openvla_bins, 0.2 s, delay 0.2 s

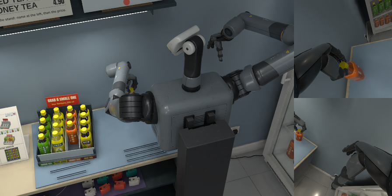R 344 -228 1728, 3 75 66, -28 -63 72, 96, tips 17 -13 122, 29 106 123, 6 107 125, -18 107 121. L -95 -52 2059, 3 75 66, -65 52 -56, 19, tips 17 -30 122, 25 -65 124, 6 -65 124, -13 -40 61. Camera 1476, -3 -75 -66

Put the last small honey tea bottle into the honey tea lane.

128 128 128 128 128 128 255 128 128 128 128 128 128 128 128 128 128 128 128 112 123 101 127 109 112 9 128 128 128 128 128 128 128 128 128 128 128 128
